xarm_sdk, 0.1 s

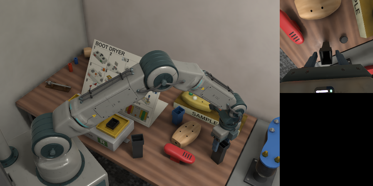R 626 -256 109, 0 0 -100, 100 -5 0, 62. Base. Camera -86 -606 1059, 46 57 -68, 78 -63 1
arm.set_servo_cartesian([625.8, -256.3, 108.6, -179.8, -0.2, 87.4])
arm.set_gripper_position(478)
base.move(0.0, 0.0, 0.0)

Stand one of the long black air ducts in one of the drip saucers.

arm.set_servo_cartesian([625.9, -256.3, 101.5, -179.8, -0.1, 87.3])
arm.set_gripper_position(254)
base.move(0.1, 0.0, 0.0)
